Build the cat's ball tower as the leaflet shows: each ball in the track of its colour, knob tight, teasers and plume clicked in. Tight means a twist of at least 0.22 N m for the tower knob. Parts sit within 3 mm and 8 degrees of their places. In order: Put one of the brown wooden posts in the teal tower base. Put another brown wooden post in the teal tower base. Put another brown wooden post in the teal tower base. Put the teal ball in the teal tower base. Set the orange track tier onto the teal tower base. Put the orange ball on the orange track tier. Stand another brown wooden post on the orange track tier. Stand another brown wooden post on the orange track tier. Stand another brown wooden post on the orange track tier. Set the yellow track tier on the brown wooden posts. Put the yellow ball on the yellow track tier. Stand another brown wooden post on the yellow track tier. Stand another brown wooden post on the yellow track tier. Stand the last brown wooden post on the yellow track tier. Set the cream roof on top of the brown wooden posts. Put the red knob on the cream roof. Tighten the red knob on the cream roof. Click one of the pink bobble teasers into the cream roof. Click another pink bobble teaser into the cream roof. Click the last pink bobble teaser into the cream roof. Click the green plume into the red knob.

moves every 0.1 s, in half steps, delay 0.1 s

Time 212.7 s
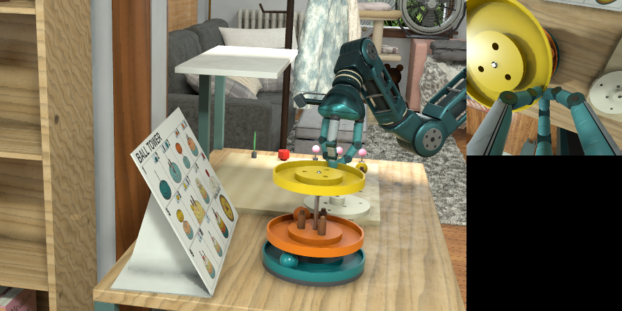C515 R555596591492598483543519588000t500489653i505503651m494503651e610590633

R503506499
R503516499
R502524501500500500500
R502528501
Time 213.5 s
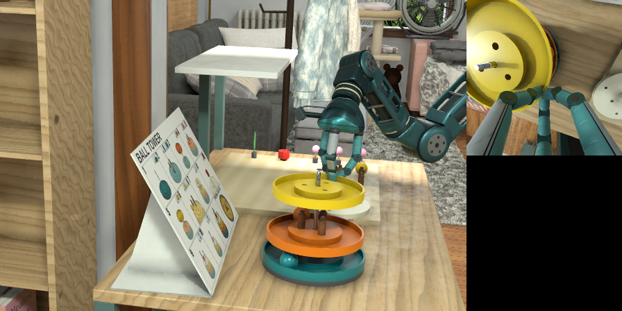C515 R555604591492598483543519588000t500489653i505503651m494503651e614594634

hold
R500506500
R500516500
R502524501
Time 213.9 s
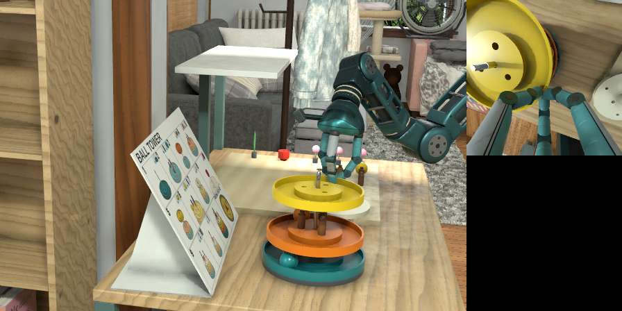C515 R555605590492598483543519588000t500489653i505503651m494503651e614594634

R502526501
R502526501
R500522500499500502500
R500512500
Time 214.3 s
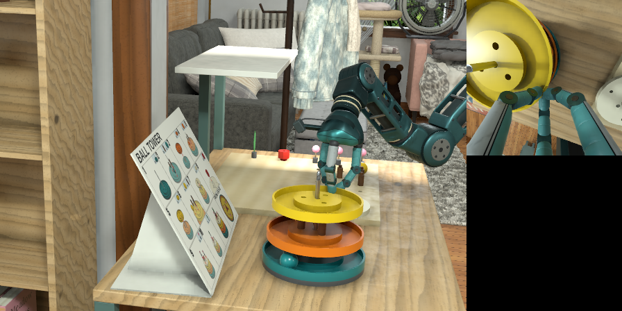C515 R555610591492598483543519588000t500489653i505503651m494503651e617597635

hold
hold
R499500502
R499504502
R499506502
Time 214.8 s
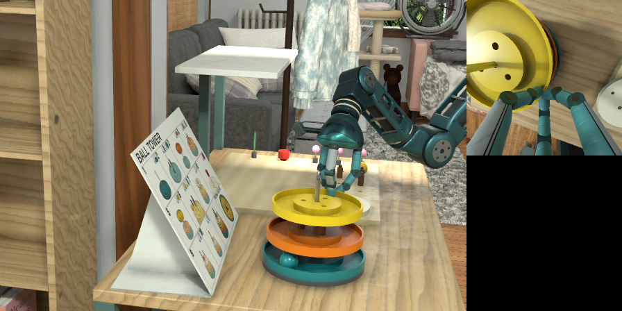C515 R555612591491598483543519588000t500489653i505503651m494503651e617598635

R500508500
R500506500
R500506500
R500506500
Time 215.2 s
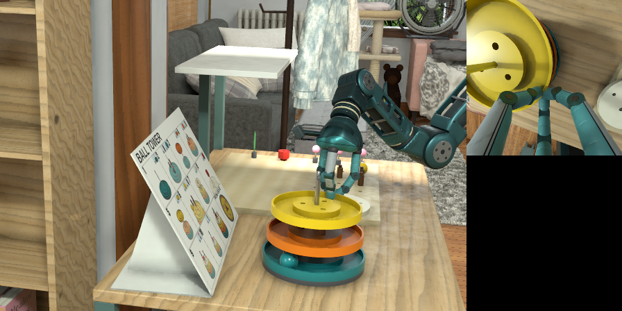C515 R555613591491598483543519588000t500489653i505503651m494503651e618598635

hold
R500502500
hold
hold
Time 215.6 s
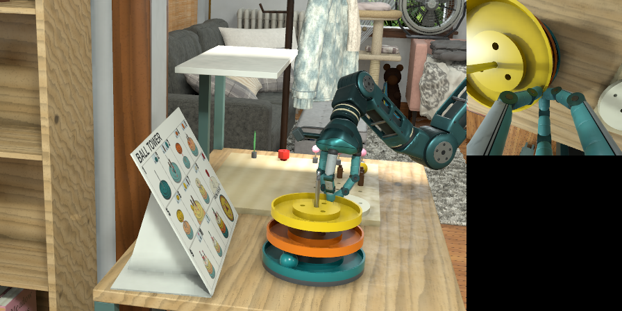C515 R555614591491598483543519588000t500489653i505503651m494503651e618598635

hold
R500500500501500498500t500513494i487492491m514492491
Rt500501500i499500500m501500500
Rt500499500i501500500m499500500
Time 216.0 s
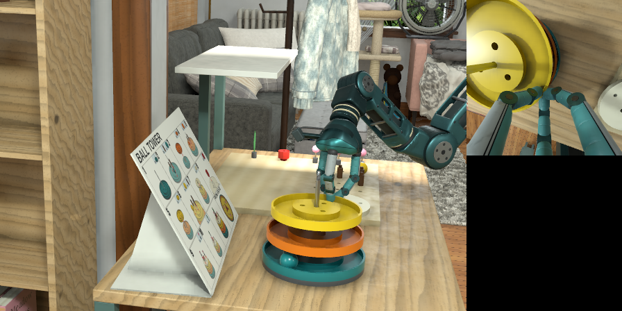C515 R555614591492598484543518588000t500488653i505503651m494503651e618598635

Rt500498500i501501500m499501500
Rt500498499i502501499m499501499
Rt500498499i502501499m498501499
Rt500497500i502501500
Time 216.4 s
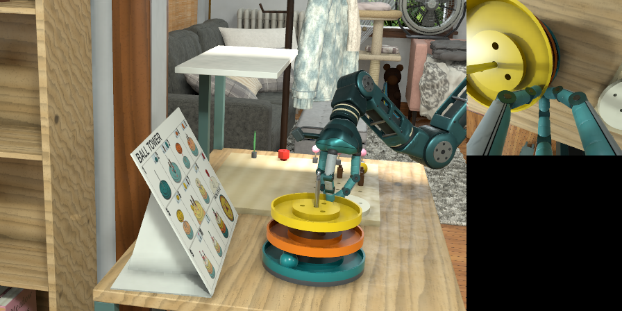C515 R555614591492598483543518588005t500486653i508504651m492505652e618598635

Rt500497500
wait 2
Rt500502500i503502501m497502501
hold
Ri503502501m497502501
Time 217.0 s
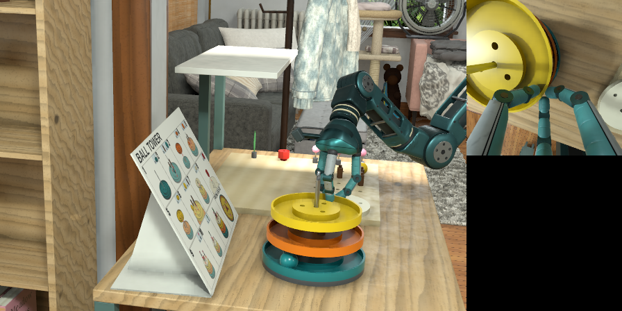C515 R555615591492598483543518588010t500483653i510506651m489506651e618598635

R501496503t500497500i505503501m496503501
R501488503
R500476500
R500464500
